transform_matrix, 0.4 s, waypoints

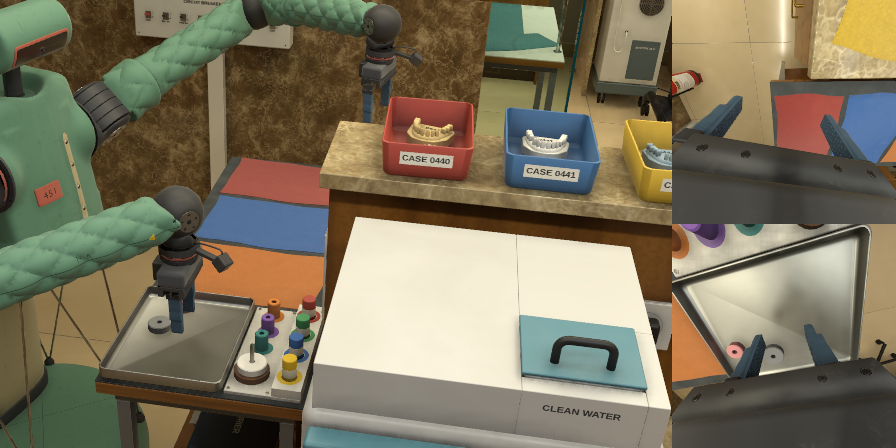R 638 -291 65, 1 0 -100, 24 -97 0, 56. L 699 501 184, 0 0 -100, 0 -100 0, 110. Base. Camera 1360 -1414 998, -32 81 -49, 92 39 4
right matrix: 0.972 0.236 0.007 0.638 0.236 -0.972 0.003 -0.291 0.007 -0.001 -1.000 0.065; gripper: 0.056
left matrix: 1.000 -0.001 -0.002 0.699 -0.001 -1.000 0.000 0.501 -0.002 0.000 -1.000 0.184; gripper: 0.110
base: 0.000 0.000 0.000

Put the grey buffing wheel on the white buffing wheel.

right matrix: 0.972 0.236 0.002 0.578 0.236 -0.972 0.004 -0.273 0.002 -0.004 -1.000 0.044
left matrix: 1.000 0.000 -0.001 0.699 0.000 -1.000 0.001 0.501 -0.001 -0.001 -1.000 0.184
